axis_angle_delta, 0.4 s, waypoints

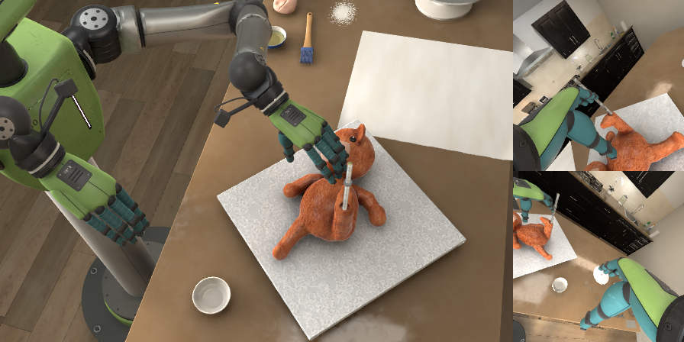R 443 -128 422, 0 0 -100, 100 8 0, 96, tips 15 -12 123, 21 106 124, 4 106 125, -13 107 122, -28 104 102. L 634 186 280, 34 -5 -94, -93 15 -34, 96, tips 15 12 123, 21 -105 124, 4 -107 125, -12 -107 122, -28 -104 102. Camera 916 -314 1183, -35 41 -84, 83 55 -8

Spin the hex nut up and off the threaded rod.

right position: 0.1 0.0 0.0
left position: 1.3 -1.2 0.0; rotation: -0.21 0.79 -0.58 0.2; thumb: 0.0 0.0 0.0; index: 0.0 0.0 0.0; middle: 0.0 0.0 0.0; ring: 0.0 0.0 0.0
